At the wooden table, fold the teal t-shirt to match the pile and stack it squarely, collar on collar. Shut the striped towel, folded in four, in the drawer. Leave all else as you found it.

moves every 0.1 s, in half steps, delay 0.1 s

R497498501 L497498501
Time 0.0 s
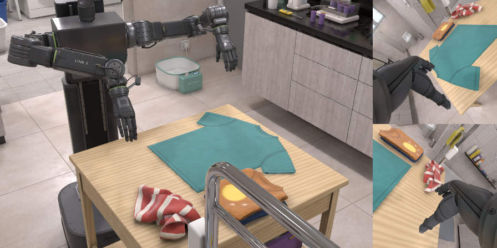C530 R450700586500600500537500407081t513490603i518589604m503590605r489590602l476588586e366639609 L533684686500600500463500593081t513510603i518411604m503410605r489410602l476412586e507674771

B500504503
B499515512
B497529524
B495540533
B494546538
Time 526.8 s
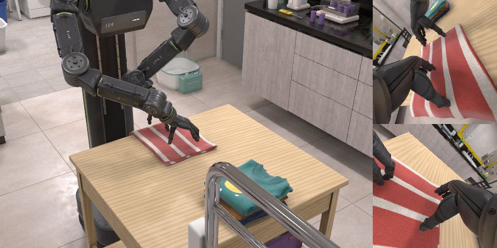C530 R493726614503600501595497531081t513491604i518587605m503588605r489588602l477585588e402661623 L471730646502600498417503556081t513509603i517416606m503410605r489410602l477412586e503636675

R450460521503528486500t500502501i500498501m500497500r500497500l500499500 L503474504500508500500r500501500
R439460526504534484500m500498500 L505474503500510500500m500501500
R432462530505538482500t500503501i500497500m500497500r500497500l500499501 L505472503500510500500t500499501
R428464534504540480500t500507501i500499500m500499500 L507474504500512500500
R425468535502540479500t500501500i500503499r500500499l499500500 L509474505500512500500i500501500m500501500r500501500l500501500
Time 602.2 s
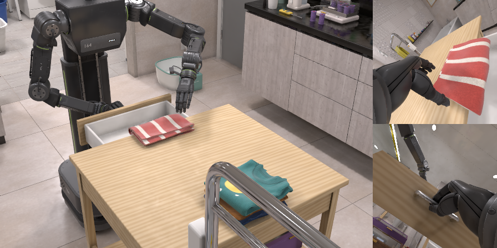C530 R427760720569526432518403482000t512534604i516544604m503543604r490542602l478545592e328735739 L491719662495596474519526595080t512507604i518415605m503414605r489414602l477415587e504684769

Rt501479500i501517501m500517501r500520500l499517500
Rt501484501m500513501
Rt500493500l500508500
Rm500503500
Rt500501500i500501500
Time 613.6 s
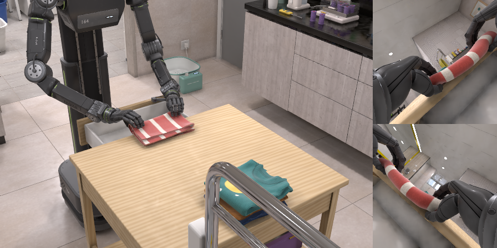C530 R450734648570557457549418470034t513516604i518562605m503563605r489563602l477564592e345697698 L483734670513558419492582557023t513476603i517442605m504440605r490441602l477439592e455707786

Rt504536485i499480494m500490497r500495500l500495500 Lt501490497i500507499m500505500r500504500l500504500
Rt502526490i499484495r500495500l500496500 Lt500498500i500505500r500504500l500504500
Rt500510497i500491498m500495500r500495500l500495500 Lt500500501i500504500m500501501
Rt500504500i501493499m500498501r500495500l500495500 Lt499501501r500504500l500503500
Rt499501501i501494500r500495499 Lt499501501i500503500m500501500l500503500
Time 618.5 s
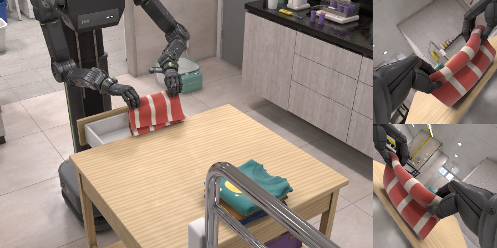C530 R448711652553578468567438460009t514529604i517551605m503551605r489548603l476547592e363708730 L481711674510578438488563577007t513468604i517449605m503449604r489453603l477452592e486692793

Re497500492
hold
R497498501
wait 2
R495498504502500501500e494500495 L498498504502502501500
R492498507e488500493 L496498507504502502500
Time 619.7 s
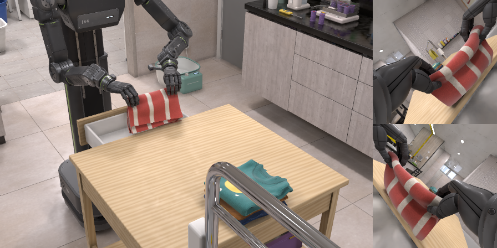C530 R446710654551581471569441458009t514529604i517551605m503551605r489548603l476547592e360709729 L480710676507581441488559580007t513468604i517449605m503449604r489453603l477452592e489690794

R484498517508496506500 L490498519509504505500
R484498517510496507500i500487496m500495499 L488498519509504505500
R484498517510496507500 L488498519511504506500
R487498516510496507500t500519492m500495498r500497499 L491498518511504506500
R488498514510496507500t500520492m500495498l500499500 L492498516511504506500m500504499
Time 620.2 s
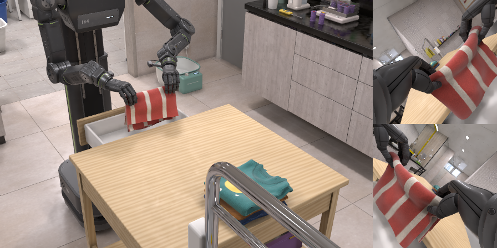C530 R444710657548584476573446457009t515529604i518551606m503550605r489548603l476547592e358709728 L478711680503584446488554583007t513468604i517449605m503449604r489453603l477452592e492687796

R489498512511496508500 L493498512512504507500
R491500509511496508500r501497500 L495500509512504507500
R493508505511496508500t500521492i498487495m501495498 L497506505512504507500t502481492i500511496r501502500
R495516502513496509500 L498514504511504508500
R496528500513496509500 L498528504513504509500
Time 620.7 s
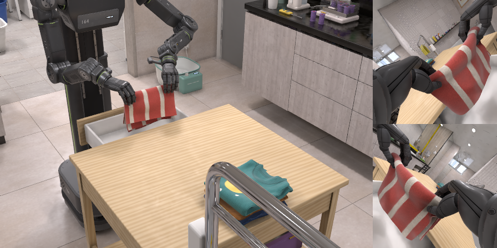C530 R442711659544588484576453455009t515529604i518550606m503549605r489546603l476546592e358709727 L476711682497588453488547588007t514469604i517449605m503449605r489453603l477452592e496683795

R496536500513496509500r500497499l500499500 L499536502513502509500
R497542501511498508500m500495498 L499540502512502507500r500501499l500501500
R497542501510498507500 L500540500512502504500m500504498
R498538499508500506500e497498489 L501536498510502503500
R499534497505500507500e498496487 L502534496508500502500
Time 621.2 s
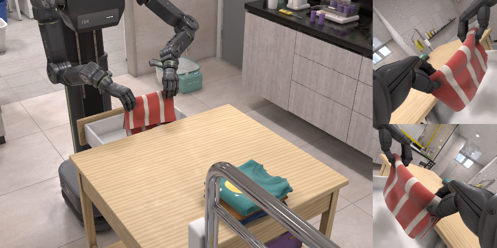C530 R442717660540591492579461454008t515529604i517550606m503549605r489546603l476545592e359708726 L476717682492591460488539591007t514469604i518450605m503450605r490454603l477453592e496682793

R501532494503500506500e500496487 L503530495506500501500i499511496
R502530492503500506500e506496489 L504528493506500501500
R503528490 L506526492506500501500
R505526491503500504500 L507524490
R505524491503500504500 L507522490504500500500
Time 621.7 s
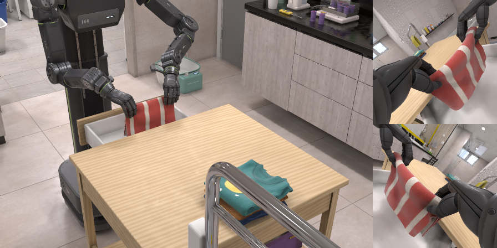C530 R443724659536593495581466452008t515529604i517550606m503549605r489545603l476545592e359708724 L477724681490593465488534593007t514469604i518450605m503450604r490454602l477453592e496682791

R503522490 L507520490
R503518490501500503500 L506518489503500499500
R503516490 L506516492
R503514490 L506514492
R502512492 L505512494
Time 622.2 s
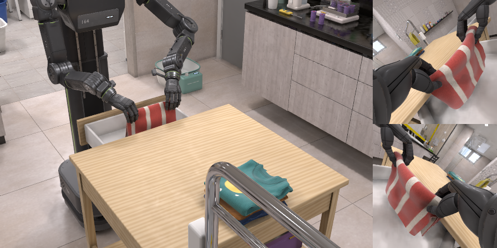C530 R444728657534594496582468452008t515529604i517550606m503549605r489545603l476545592e360707722 L478728679490594467488532594007t514469604i518450605m503450604r490454602l477453592e495682788

L503508495501500498500
hold
L500500500
hold
hold
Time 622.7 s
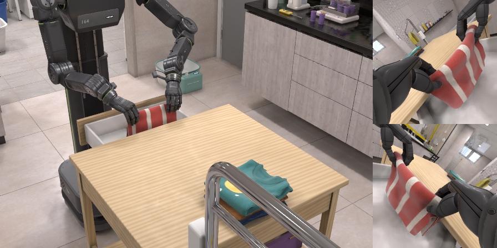C530 R445730656534594496582469452008t515529604i517550606m503549605r489545603l476545592e361707722 L479731678490594468488531594007t514469604i518450605m503450604r490454602l477453592e495683787

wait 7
R497502501 L499500502
R496506503 L499504502
R496508503 L498508504
R494510503 L497510505
R494512503 L497512505
R493514505 L496512507
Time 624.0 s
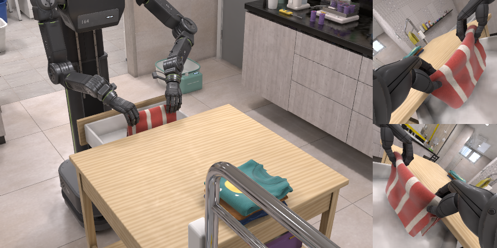C530 R445731656534594496582469452008t515529604i517550606m503549605r489545603l476545592e361707722 L479732679490594468488531594007t514469604i518450605m503450604r490454602l477453592e494683787

R493516505 L496514507
R492518507 L495516509
R492518507 L495518509
R491518509 L495518509
R490520511 L494518511
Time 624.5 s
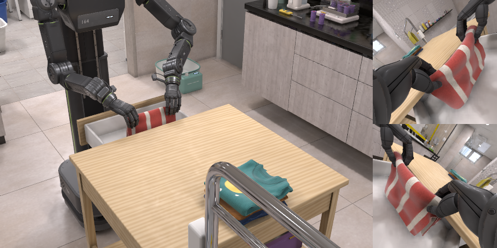C530 R444735657534594496582469452008t515529604i517550606m503549605r489545603l476545592e360708723 L478735680490594468488531594007t514469604i518450605m503450604r490454602l477453592e493685788

R489520512 L493518512
R489520512501498503500 L491520513
R488520514 L491520513
R486520513 L490520515
R485522515 L489520517502500501500
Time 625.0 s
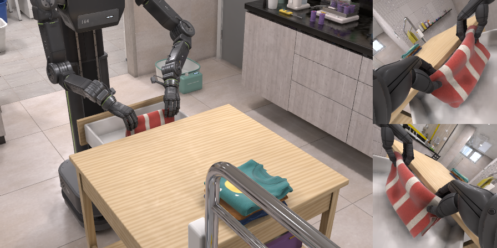C530 R443739659533594497582469452008t515529604i517550606m503549605r489545603l476545592e358708725 L476739682490594468488531594007t514469604i518450605m503450604r490454602l477453592e491687789

R484522517 L488520519
R485522519 L487522520
R485522519502500501500 L487522520
R485522519 L487522520
R484522518 L487520520503498499500
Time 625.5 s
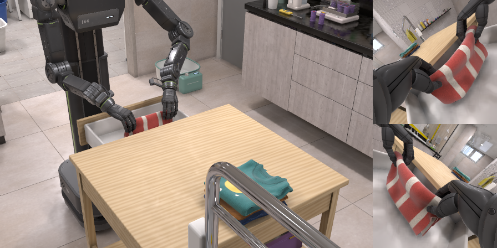C530 R440743663533594497582470452008t515529604i517550606m503549605r489545603l476545592e356709728 L474743685490594469488530595007t514469604i518450605m503450604r490454602l477453592e489689792

R484522518501500503500 L488520519
R484522518 L488522519
R485522519e484502510 L488522519
R486520518 L487522520
R484522517 L488520519
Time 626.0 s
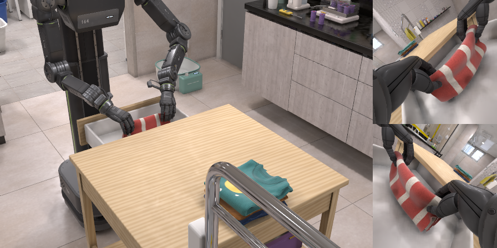C530 R438747666532595498583471452008t515529604i517550606m503549605r489545603l476545592e354710731 L472747688490595470487529595007t514469604i518450605m503450604r490454602l477453592e487691795

R484522517 L488520519
R484520517 L491520518
R486520518 L491520518502500501500
R487518516 L491520518
R487518516501500503500 L492518516
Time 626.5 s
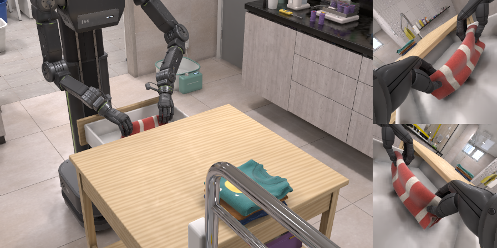C530 R436751670532595498583471452008t515529604i517550606m503549605r489545603l476545592e351710734 L469751692490595470487529595007t514469604i518450605m503450604r490454602l477453592e484694797

R486518513 L492516516
R486516513 L490516515
R489516512 L491514513501500498500
R489514512 L493514514
R490512511 L493512512
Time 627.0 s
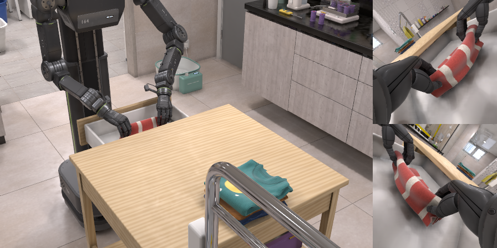C530 R434754672531595498583472452008t515529604i517550606m503549605r489545603l476545592e350710736 L468755695490595470487528595007t514469604i518450605m503450604r490454602l477453592e483695799

R490512511 L494510511
R491510509 L494510511
R492510507 L495510509
R492508507 L495508509502500501500
hold
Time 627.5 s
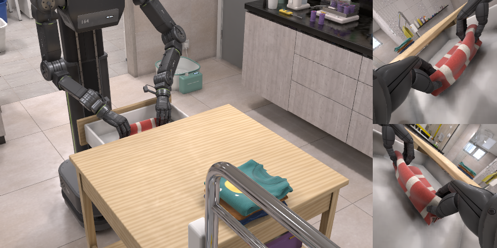C530 R433757674531595498583472452008t515529604i517550606m503549605r489545603l476545592e349710738 L467757697490595471487528595007t514469604i518450605m503450604r490454602l477453592e481696801

L498502504
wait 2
R495500502 L498500504
R494500503 L497500505
R493500505 L496500507
R493502505 L496500507
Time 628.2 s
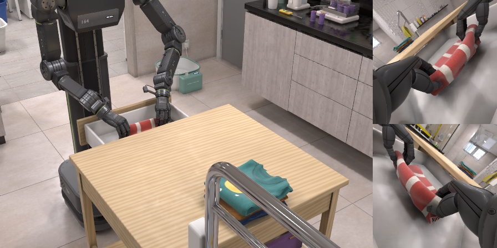C530 R432758675531595498583472452008t515529604i517550606m503549605r489545603l476545592e348710738 L466758698490595471487527595007t514469604i518450605m503450604r490454602l477453592e481696801

R493502505 L496500507
R493502505 L496500507t501481492
R493500505502500501500t499516494i500490497m500498499r500500499l500502500 L496500507t500487495i499508498m501502500r500499500l500498500
R491500504t498506498i500497499m500501500r500504499l500505500 L499500506t499497499i499502500m501499501r500495500l500494500
Rt497494500i500506500m500508501r500512500l500513500 L499500506t499509500i500494500m500493501r500489500l500491500
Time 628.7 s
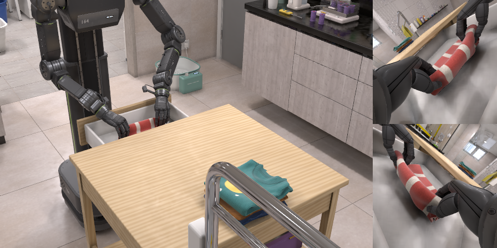C530 R431758676531595498583472452008t515529605i517550606m503549605r489546603l476545592e347710739 L465758699490595471487527595007t514469604i518449605m503450604r490453602l477453592e480696802

R492500503501500503500t497498500i500501500m500502501r501506499l500507500 L501498507t499505501i500499500m500498501r500495500l500494500
R493498501t497493500i500505499m500507500r501509499l500508500 L499498506503500499500t498510500i500494499m500494500r500493500l500492500
R495498502t498497500i500501499m500502500r500502500l501502500 L500498504t499505500i500498500m500498500r500498500l500497500
R495498502t498492499i500507498m500507499r500506500l501507500 L500498504t499509500i500493500m500493500r500493500l500492500
R495498502502500501500t499496499i500502500m500501500r500501500l500503500 Lt500501500i500498500m500498500r500498500l500498500
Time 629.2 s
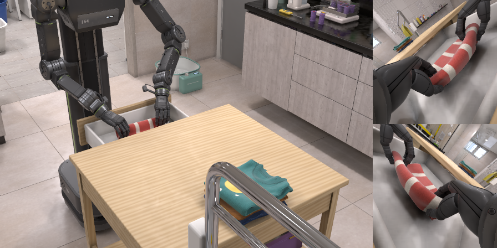C530 R430758676529596499583474451023t513522605i518557605m503557605r490557602l476557592e347710740 L465758700490596472487526596024t513479605i518443605m504443605r490443602l477442592e481696803

R495498502t500494500i500506501m500506500r500506500l500507499 L497496505502500501500t500505500i500494500m500494500r500493500l500493500
R495496502t501498500i500503501m500503500r500504500l500504500 L497496505t500501500i500499500m500498500r500498500l500498500
R494496503t501493500i500507500m500508500r500509500l500508500 L499496506t500506500i500494500m500493500r500493500l500493500
R494498503501500503500t500499500i500501500m500502500r500502500l500502500 Lt500501500i500499500m500499500r500499500l500499500
R494498503t500494500i500506500m500506500r500506500l500506500 L499498506t500506500i500494500m500494500r500494500l500494500e510494498
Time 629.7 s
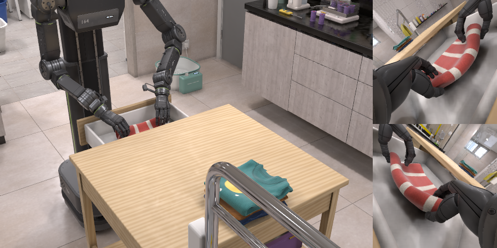C530 R429758677529596499583475451036t513515604i518564606m503563605r490564602l477566592e346710740 L465758701490596473487525596035t512484605i518437605m503437605r490437602l476435592e481696803

R495498502t500498500i500502500m500502500r500502500l500502500 L499498506503500499500t500502500i500498500m500499500r500499500l501499500e510494498
R495498502t500493500i500507500m500507500r500507500l500507500 Lt500507500i500493500m500493500r500493500l501494499
R495498502t500499500i500501500m500502500r500501500l500501500 L500498504t500501500i500499500m500499500r500498500l500499499
R492498498t500494500i500506500m500506500r500506500l500505499e490500493 L503498506t500506500i500494500m500494500r500494500l500494499
R488498496t500498500i500502500m500502500r500502500l500501500 L507496508t501502500i500498500m500498500r500498500l500498500
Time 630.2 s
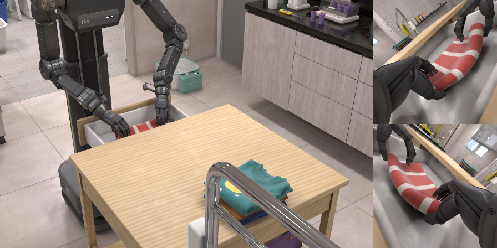C530 R428757677528596500584476451050t513508604i518570606m503570605r489571602l476574592e346710741 L466758701490596474487524596048t512491605i518430605m503430606r489430603l477429592e483695804

R484496492t500493500i500507500m500507500r500507500l500507498 L512496511t501507500i500493500m500493500r500493500l500494499
R481494488t500498500i500502500m500502500r500502500l500503499 L517494511t500503500i500498500m500497500r500498500l501501501
R480492487t500493500i500507500m500507500r500507500l500506498 L519492512t500507500i500493500m500493500r500493500l500494498
R480490487t500493500i500507500m501507500r500507500l500506497 L519490512t500508500i500492500m500492500r500492500l500494497
R483488489 L515488510
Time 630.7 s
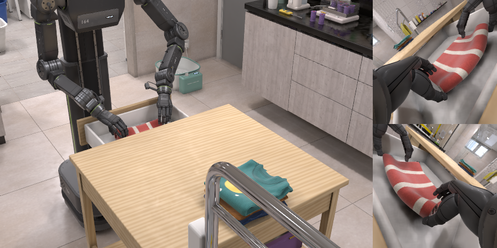C530 R426757675528596500584476451060t513503604i518576606m503576605r489576602l477577591e344710739 L468757703490596474487524596059t513496605i518425606m503425606r489425603l477424591e485693805

R487484491m500503500 L512484507l499495498
R490478493 L511478506
R493472492 L509472505
R492470494 L507470504
R495468493 L505468503
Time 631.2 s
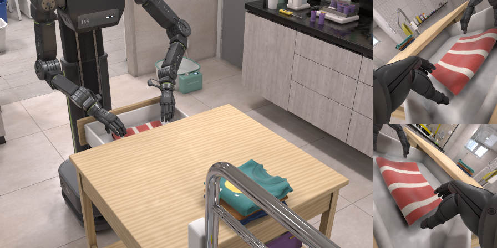C530 R423753673528596500584476451074t512496604i518583606m503583606r489583602l477580590e342710738 L471753705490596474487524596074t513504605i518417606m503417606r489417603l477417589e487691807

R496468495 L506468501
R497468496 L504468500
R499472497 L503470499
R499476497e497498492 L501474498
R498484499
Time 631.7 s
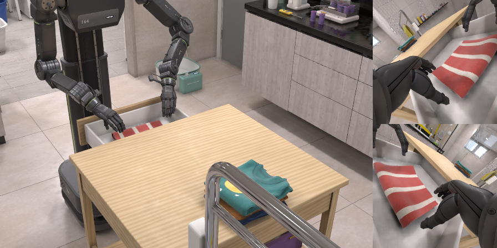C530 R423748672528596500584476451074t512496604i518583606m503583606r489583602l477580590e342710738 L472748705490596475487524596074t513504605i518417606m503417606r489417603l476417588e490688808

R498490499
L497496501
hold
hold
hold
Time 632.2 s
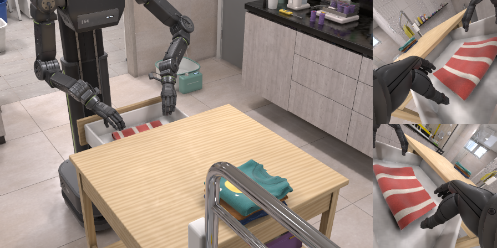C530 R423745672528596500584476451074t512496604i518583606m503583606r489583602l477580590e341710737 L472745704490596474487524596074t513504605i518417606m503417606r489417603l476417588e491687808

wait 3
L497498501
hold
hold
R497492501 L497488501t500498500i499501500r500501500
R497486501t500499500m500501500r500501500l499504498 L497478501498500499500t500492501i499504501m500502500r500502500l500501501
R496480500 L496466503496498498500t500499500i500501500m500500499
R494474499499500497500t500499500i500501500 L495458504496498495500t500489501i500506501m500503500r500503500l500502501
R494470499 L492452507494498495500t500502499i500499499m500502500r500501500l501500500
R492464498497500496500t500499500i500501500m500501500r500501500 L491448509492498494500t500499500i500499500r500503500l500503501
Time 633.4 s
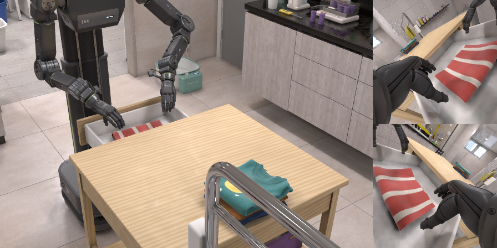C530 R423743671528596500584476451075t512495604i518583606m503583606r489584602l477581589e341710737 L472742705490596473487525596068t513500605i518420606m503418605r489419603l476418589e492686809

R491462495497500496500 L490448511489496494500t500485500i500507501m500506500
R489458494497500496500t500499500i500501500m500502500r500502500l499504498 L485452515488496493500t500499500i500503500m500505500r500503500l500503501
R489454494498500495500r500501500 L483460520484494492500t500502499i500501499m500504500r500504500l500503501
R487452495498500495500t500499500i500501500r500501500 L477468526483494489500t500505499i500500499m500505500l500505502
R487450495497500494500e485498490 L469474538480492487500m500505500r500504500l500505501e460520556
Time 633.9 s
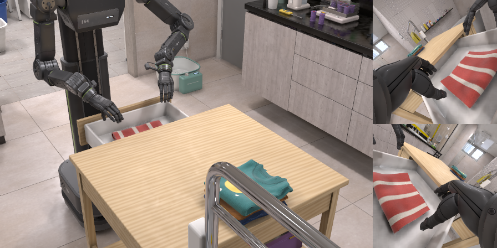C530 R421735670530595498583473451079t512494604i518585606m503585606r489585602l477583588e340710737 L470731707496594466486533593057t513493605i518424606m503425605r489423603l477422590e490686814

R486448493497500494500t500499500i500501500m500501500r500501500 L461476549478488486500t500496500i500506500m500505500r500504500l500507501e442524567
R484448492497500494500r500501500l500502499 L453480559473486486500t500498500i500509500m500505500r500504500l500505500e421530581
R482446491497500494500t500499500i500501500m500502500r500502500l500503499 L448484565472484485500t500495500i500510500m500505500r500506500l500505500e399530589
R481446490495498493500 L448490565471484487500t500491500i500505500m500505500l500504500e382528592
R480448487495498493500t500499500i500502500l500502499 L450496564473486488500t500490500i500505500m500505500r500507500l500504500e365522589
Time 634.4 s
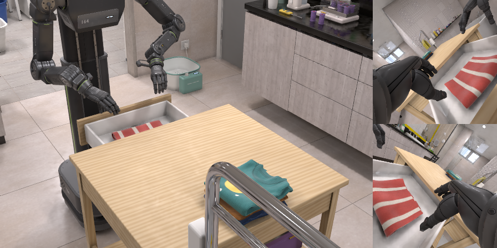C530 R419725669534594496582468452081t512492604i518586605m503586606r489587602l477585587e337709735 L463727715507587452483548586047t513492605i517433606m503433605r489430603l477431592e478691828

R481448485495498493500 L453500559472488490500t500491500i500506500m500505500l500504500e347516585
R481448485497498494500t500499500m500501500r500501500 L456502554471488491500t500496500i500506500m500505500r500505500l500504500e322510576
R479450484497498494500 L459510553473488491500t500495500i500507500m500505500r500506500l500505500e305502562
R479452484496498491500t500499500i500503499r500501500l500501499 L461518552478488491500t500495500i500507500m500505500r500506500l500505500e368490548
R479456484 L462522550481490492500t500494500m500505500r500506500l500505500e447482533
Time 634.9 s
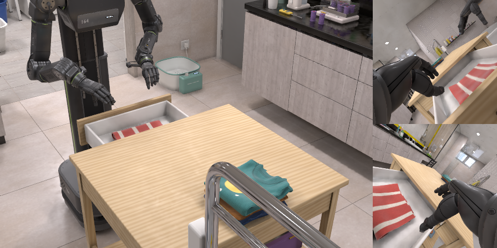C530 R415715666538592494581463454081t512491604i518586605m503588606r489589602l477587586e334708731 L455725726518575436479566572028t513481605i517441606m503440605r490438603l477438592e449694844

R481458485497498494500t501499500m500501500r500501500 L463518544480492492500t500494500i500505500m500506500r500506500l500505500e509482521
R483462484497498494500 L467514537479494493500t500496499i500503499m500503499r500506500l500505500e530486511
R485466485497498494500t500499500 L470514532479494493500t501488497i500508498m500503499r500506499l500505500
R484470487497498494500 L472514528480494494500t500497500i500502500m500502500r500503499l500502500
R483472489 L474514525483494493500t500495499i500502500m500501500r500503500l500503500
